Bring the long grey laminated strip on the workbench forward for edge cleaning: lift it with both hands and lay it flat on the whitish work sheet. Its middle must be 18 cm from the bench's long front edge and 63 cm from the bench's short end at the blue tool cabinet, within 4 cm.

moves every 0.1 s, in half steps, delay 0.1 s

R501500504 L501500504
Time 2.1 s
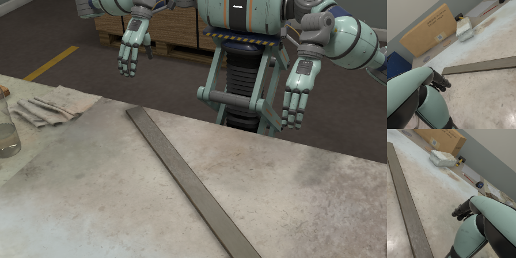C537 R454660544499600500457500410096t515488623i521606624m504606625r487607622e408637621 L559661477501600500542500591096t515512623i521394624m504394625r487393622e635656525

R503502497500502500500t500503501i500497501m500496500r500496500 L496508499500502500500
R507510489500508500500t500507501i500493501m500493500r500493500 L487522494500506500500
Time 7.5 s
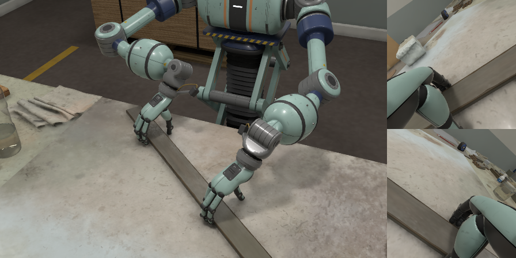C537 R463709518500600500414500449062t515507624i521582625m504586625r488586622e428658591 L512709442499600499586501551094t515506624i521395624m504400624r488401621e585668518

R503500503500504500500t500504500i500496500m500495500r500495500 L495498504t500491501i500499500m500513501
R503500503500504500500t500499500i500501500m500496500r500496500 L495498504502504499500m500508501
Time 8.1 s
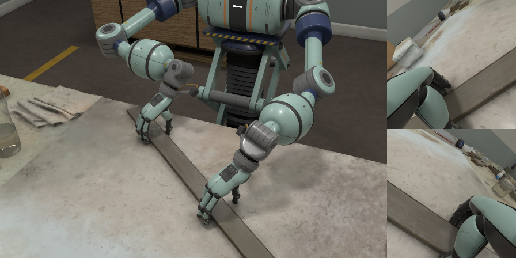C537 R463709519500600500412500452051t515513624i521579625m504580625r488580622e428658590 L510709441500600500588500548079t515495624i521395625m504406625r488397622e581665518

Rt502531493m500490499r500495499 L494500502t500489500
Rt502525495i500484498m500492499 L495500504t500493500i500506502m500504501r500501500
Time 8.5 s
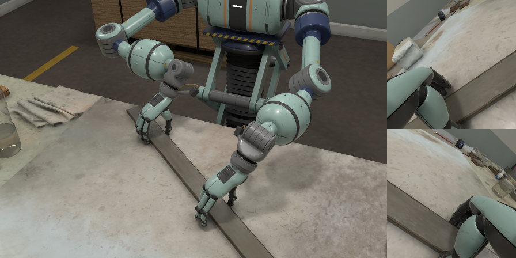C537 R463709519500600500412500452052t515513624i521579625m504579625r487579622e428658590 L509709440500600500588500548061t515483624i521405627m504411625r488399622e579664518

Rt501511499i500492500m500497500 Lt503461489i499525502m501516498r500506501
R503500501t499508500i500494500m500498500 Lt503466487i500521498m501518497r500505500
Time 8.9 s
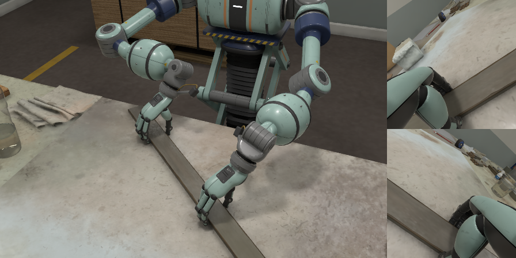C537 R463709519500600500412500452053t516511625i521579626m504580625r487579622e428658590 L509709440499600500588501548051t515476623i520410627m504410625r488405622e579664518

Rt500516498i500490499m500496499 Lr500504500
R503500501t500520497i500488498m500495499r500497500 L503498509t503468488i500519498m500521496r500504500
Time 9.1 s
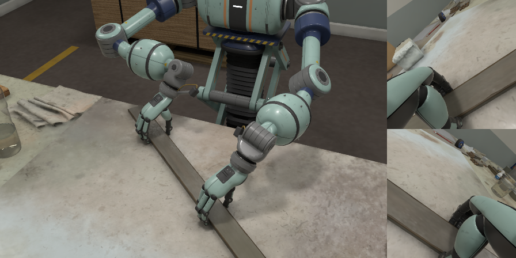C537 R463709518500600500412500452053t515512625i521579626m504579625r487579622e428658590 L509709440499600500588501548051t515477624i521412626m504411625r488408622e579664518

R503492501 L503492509t503472491i500516499m500520497
R503480501t500518497 L503482509t503475492i500514499m500519497r500503500
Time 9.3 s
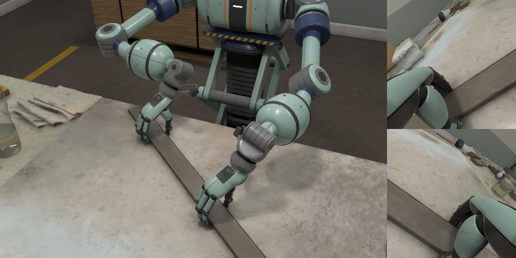C537 R463708518500600501412500452052t515512625i521579625m504579625r487579622e428658590 L509708440500600500588500548051t515478624i521412626m504412625r488409622e579664518

R503462501t500517498i500489499 L503462509t502477494i500511500m500517498
R501448502t500516498i500490499m501496499 L503446509t502479495i500509500m501516498r500502499
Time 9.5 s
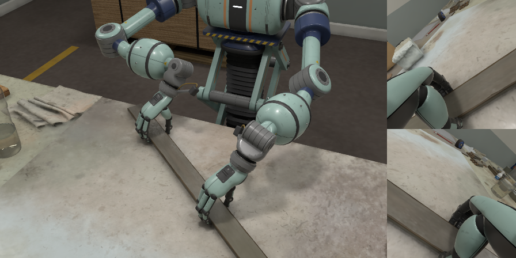C537 R463706518500600500412500452052t515512624i521579625m504579625r487579622e428656590 L509706440500600501588499548051t515479624i521413626m503413625r488411622e579663518

R501444504t500515498e501470491 L501440508t502481495i500507500m501514498r500502499
R501448504i499491499e502458489 L501444508t502482496i500506500m501513498r500502499
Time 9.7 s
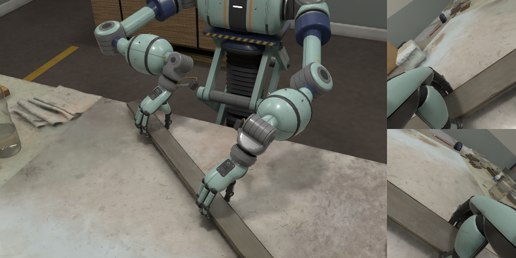C537 R463700518500600500412500452052t515512624i521579626m504579625r487579622e428653590 L509700440500600500588500548052t515480624i521413626m504413626r488411622e580661517

R501458504t500514499m500497500e503464490 L501454508i500505500r500503500
R501470502e504472492 L503466508t502479495i500507500m500514498r500504500
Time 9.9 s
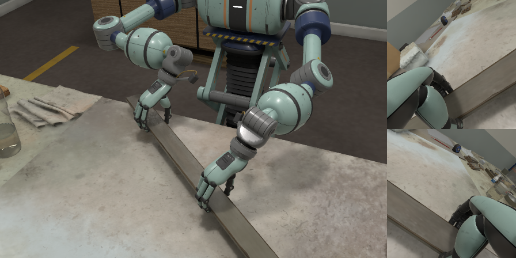C537 R463695518500600500412500452053t515512624i521579626m504579625r487579622e427649589 L509696440500600500588500548052t515480624i521413626m504413625r488412621e579659517

R501484504i500491499 L503482509t502476494i500508500
Rt500516498 Lt502473492i500511499m500517497
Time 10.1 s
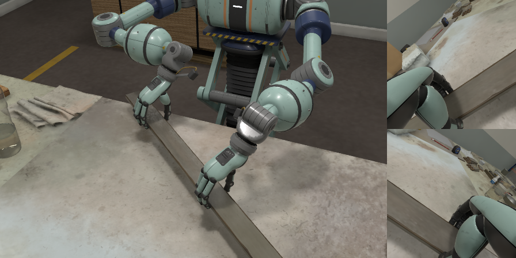C537 R463694518500600500412500452053t515512625i520579626m504579625r487579622e427646589 L509694440500600501588500548052t515480624i521413626m504413626r488412621e579658516

hold
Li500510500
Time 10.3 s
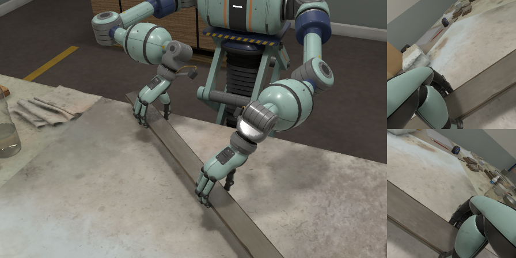C537 R463694518500600500412500452053t515512625i521579626m504579626r487579622e427646589 L509694440500600501588500548051t515480624i521414626m503414626r488413621e580658516

L505496509t502476494i500508500m501515497
R499496503498494501500 L514494514498494501500t502478495m501515498
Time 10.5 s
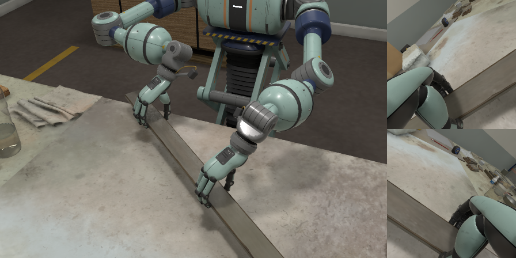C537 R463694518500600500413500451053t514512625i521579626m504579626r487579622e427647589 L509694440500600500588500548052t515480624i521413626m504414626r488413621e580658516

R494496502498488501500t500514498r501497499 L523494523498488501500t502479495i500507500
R490496502500482500500 L536496534500482500500m500514498e541522502
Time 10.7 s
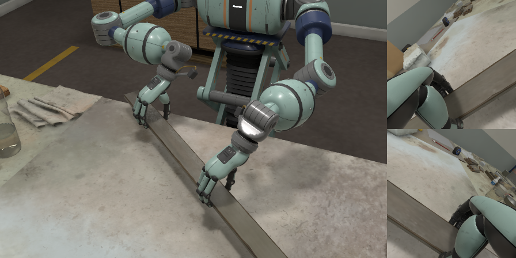C537 R463694518500600500414500448053t514512624i521579626m504579626r487579622e426646590 L511694442500600500586500551052t516480624i521414626m504414626r488413621e584661516

R487496500500478500500t500513499m500497499 L543496544500476500500t502480495i500506500e556524503
R484498497500474500500t500514499r500498500 L551498554500472500500
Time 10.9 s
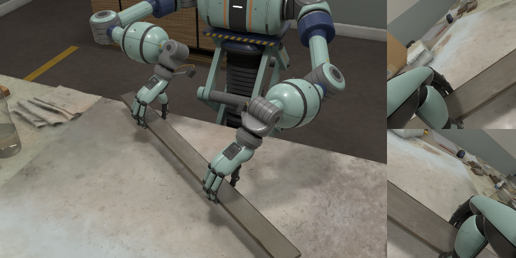C537 R461694518500600500420500440053t514511624i521579626m504579625r488579622e424646592 L517694447500600499580500560052t515481624i521414626m503414626r488413621e593664517

R483498495500470500500 L556498561501468502500
R487500492500468500500t501516498 L556500567501466502500t502478495
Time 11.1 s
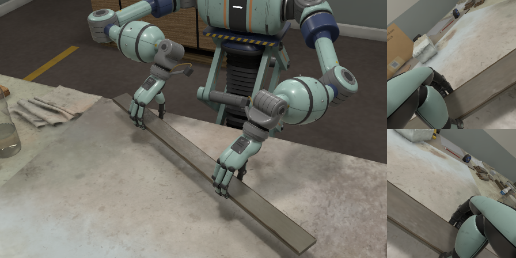C537 R459694517500600500425500433053t514511624i521579626m504579625r488579622e422646595 L521694451500600499575500567052t516481624i521414626m503414626r488413621e602668518

R488504491498468501500 L554504568502466499500
R491510488498468501500t502517498i500491499m500496499e490506514 L552508568502468499500
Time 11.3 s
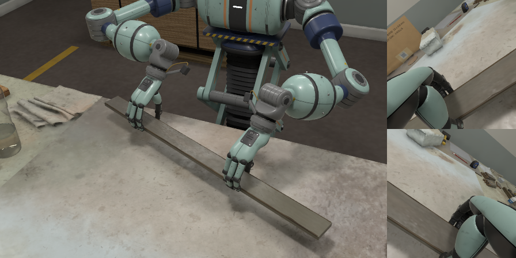C537 R457695516500600500436500423053t514512624i521579626m504580625r488579622e420646598 L528695460500600500564500577052t515481624i521413626m503414626r488413621e610670521

R495514487499468498500t502516498e495504508 L550514567502468499500
R497520486499470498500 L544520563500470500500
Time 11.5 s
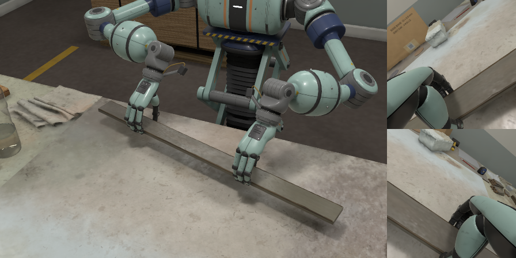C537 R457697514500600500445500416052t514512624i521579626m504579625r488579622e418646600 L533697466500600500555500584052t515481624i521413626m503414626r488413621e617672523

R500528487500474500500 L537528557502474499500
R500534489500480500500t502515499 L530534547502480499500
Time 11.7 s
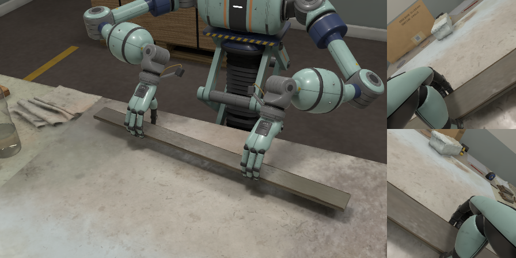C537 R457700512500600500453500412052t514512624i521579626m504579625r488579622e418647601 L537700471500600500547500588052t515481624i521413626m503414626r488413621e622675526

R502540493498486501500 L521542535500486500500
R501540497498492501500 L512542521500490500500
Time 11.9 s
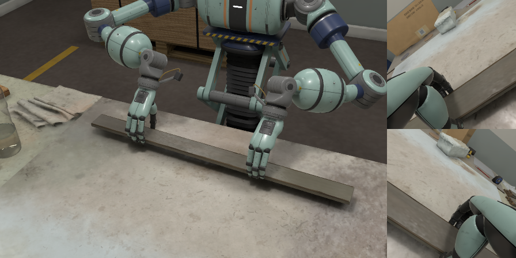C537 R457705512500600500457500410053t514512625i521579626m504579625r488579622e418649601 L539705474500600499543501590052t516481624i521413626m503414626r488413621e625677528

R503536501 L506534511
R503524501t503517498 L502524506
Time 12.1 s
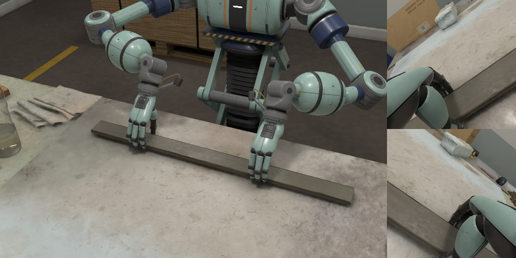C537 R456708511500600500458500409053t514512625i521579626m504579625r488579622e418652602 L539708475500600500542500591052t516481624i521413626m503414626r488413621e626679530

R503516503 L501516504
L501514504t501479495i499507500m501514497
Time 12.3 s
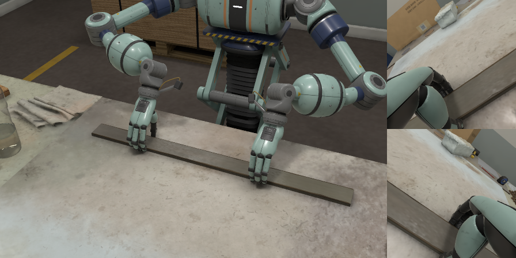C537 R457709511500600499458499409052t514512624i521579626m504579625r488579622e418653602 L539709475499600499542502591052t516480624i521413626m503414626r488413621e626679530

hold
Lt501477494i499509500m501515497
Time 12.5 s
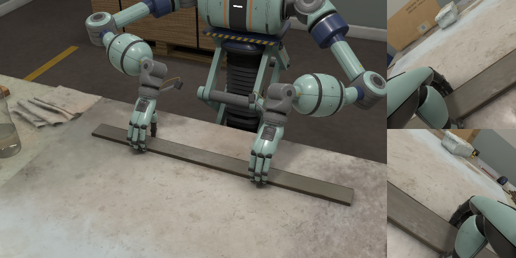C537 R457709511500600499458499409052t514512624i521579626m504579625r488579622e418653602 L539709475499600499542501591052t516480624i520414626m503414625r488413621e626679530

Lt502475494r500503500
R501508502502500499500t503512499i500493499m500497500 Lt501481496i500507500m501512498r500502500
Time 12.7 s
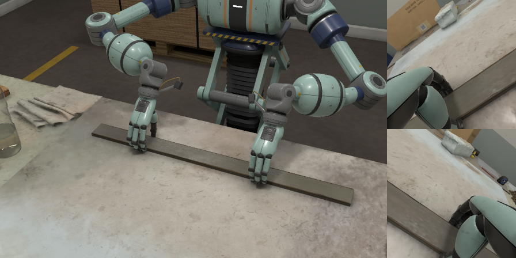C537 R457709511500600499458499409052t514512624i521579626m504579625r488579622e418653602 L539709475499600499542501591052t515480624i520414626m503414625r488413621e626679530

R501502502t501504500i500498500m500499500r500499500 L501506502t500493499i500502500m500504500r500501500
R503496503t500499500i500501500m500501500r500501500 L501498502t500501500i500499500m500499500r500499500
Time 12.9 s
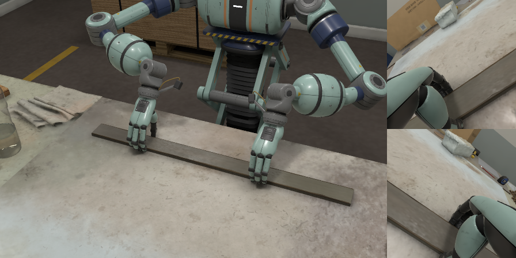C537 R456709511500600500458500409053t514511624i521579625m504579625r488579622e418653602 L539709475500600499542501591052t515481624i520414626m503414625r487413621e626679530

L501496502
Ri500501500m500501500r500502500 Lt501500500i500499500m500499500r500498500
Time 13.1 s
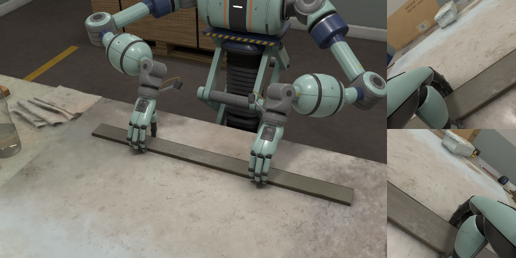C537 R457709511500600500458500409056t514510624i521580626m504580625r488580622e418652602 L539708475500600500542500591055t515483624i520413626m503413625r487413621e626679530

R501496504t500499500i500501500m500501500 L501496504t501500500i500498500m500499500
R501494504t500497500i500503500m500503500r500503500 L501496504t500502500i500496500m500497500r500496500
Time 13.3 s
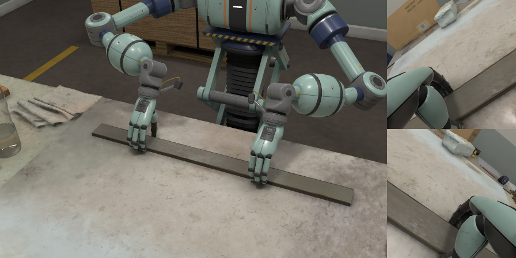C537 R457709511500600500458500409056t514510624i521581626m504581625r488581622e418652601 L539708475500600500542500591056t516483624i520412626m503412625r487412621e626679530

R501488502t500494500i500509500m500507500r500508500 L501488502t500509500i500493500m500493500r500494500
R501478502t501492500i500511500m500510500r500511500 L501478502t499516500i500490500m501490500r500491500
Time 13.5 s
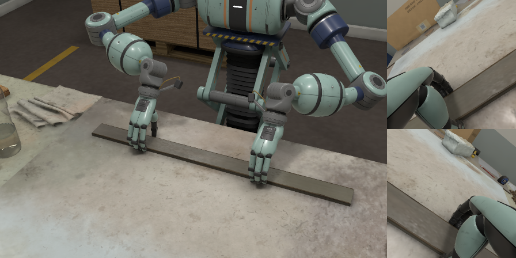C537 R457707511500600500458500409065t514506624i521586626m504585625r487586622e418652601 L539707475500600500542500591065t516487624i520407626m503408625r487407622e626679530

R501460502t501490500i500511500m500511500r500512500e506480487 L501460502t499517500m501489500r500490500
R499442503t501490500i500510500m500511500r500511500e503474490 L501444504t500514500i501490499m501491500r500491500
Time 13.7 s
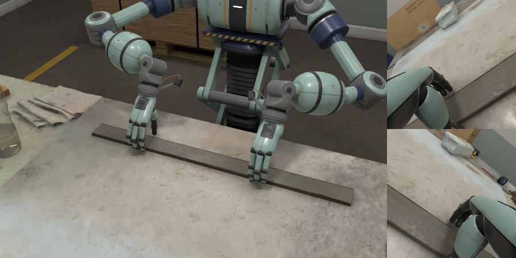C537 R457704511500600500458500409075t515502625i521592626m504590625r487592622e418650601 L539704475500600500542500591080t515497624i520401626m504402625r487402622e625678529

R499424504m500508500e503468490 L501422504t500508500i501494499m500496500r500495500
R501414504t500497500e503462490 L501412504i500497499m500499500r500499500
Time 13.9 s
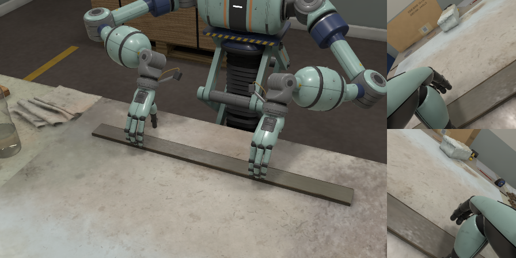C537 R456695511500600500458500409088t515495624i521598626m504597625r487598622e417646601 L539694475500600500542500591092t515504624i521396625m504398625r487398622e625675527

R503416501 L501416502i500501500m500502500r500501500
R501432504 L501434502i500502501m500503500r500502500
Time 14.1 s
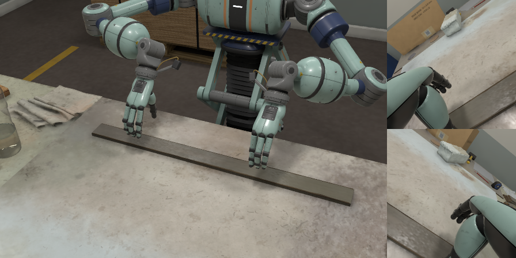C537 R457686511500600500458500409089t515495624i521598626m504598625r487599622e417642601 L539686475500600500542500591092t515505624i521397625m504399625r487398622e623671525

R501452502 L503452501i500502501r500503500
R501470502 L501470502i500503501
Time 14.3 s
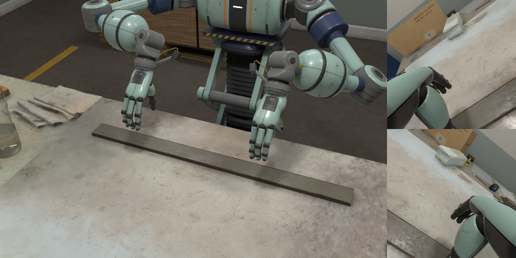C537 R456683511500600500458500409089t515495624i521598626m504598625r487599622e417639601 L539682475500600500542500591091t515505624i521397625m504401625r487400622e622669523

R503486503 L501484502i500503500
Li500503500
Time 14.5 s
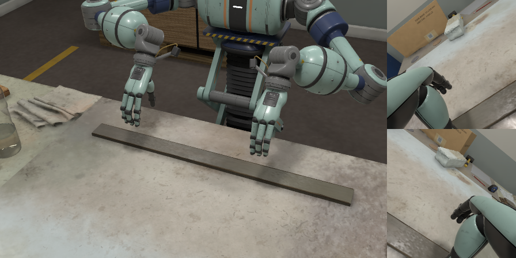C537 R457681511500600500458500409088t515495624i521598626m504598625r487599622e417638601 L539681475500600500542500591089t515505624i521401626m504401625r487401622e621668523

hold
R501498502
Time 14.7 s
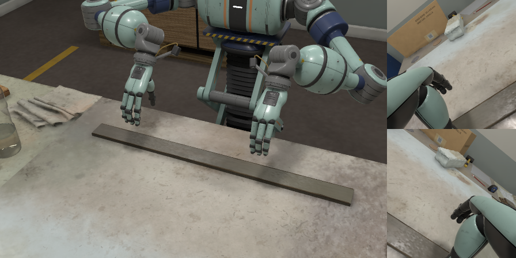C537 R457681511500600500458500409088t515495624i521598626m504598625r487599622e417638601 L539681475500600500542500591088t515505624i521402626m504401625r487401622e621668523

hold
hold
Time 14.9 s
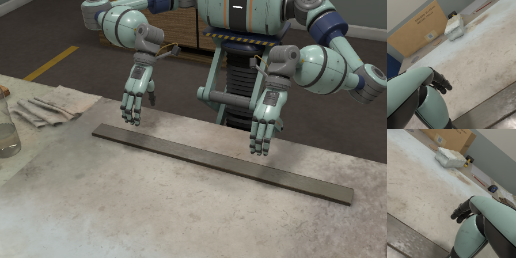C537 R457681511500600500458500409088t515495624i521598626m504598625r487599622e417638601 L539681475500600500542500591088t515505624i521402626m504401625r487401622e621668523

hold
hold
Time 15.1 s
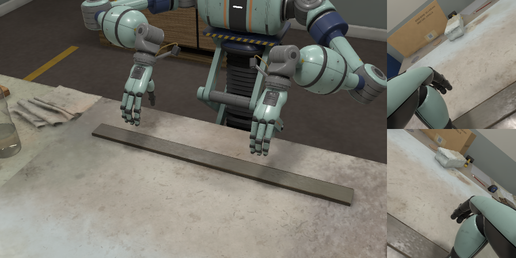C537 R457681511500600500458500409088t515495624i521598626m504598625r487599622e417638601 L539681475500600500542500591088t515505624i521402626m504401625r487401622e621668523

hold
L501498504
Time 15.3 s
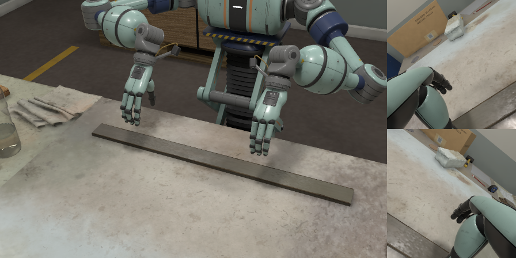C537 R457681511500600500458500409088t515495624i521598626m504598625r487599622e417638601 L539681475500600500542500591088t515505624i521402626m504401625r487401622e621668523

done
